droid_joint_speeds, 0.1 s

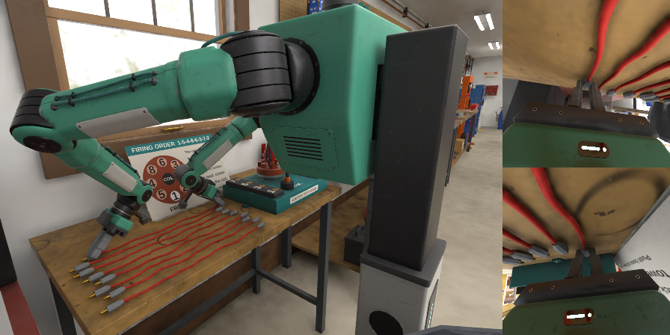R joints 78 -2 -123 66 79 -98 -16, 580 -81 19, -1 -71 -71, 100 0 -1, 14. L joints 80 36 -124 87 59 -90 -25, 576 398 18, 0 71 -70, -100 0 0, 14. Torso joints 773. Base. Camera -236 604 446, 66 -71 -26, -74 -67 -3

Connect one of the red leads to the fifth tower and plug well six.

[0.06, 0.04, 0.04, 0.10, 0.02, -0.05, 0.02, 1.00, 0.07, 0.05, 0.02, 0.09, 0.02, -0.06, -0.02, 1.00, 0.000, 0.000, 0.000, 0.00]
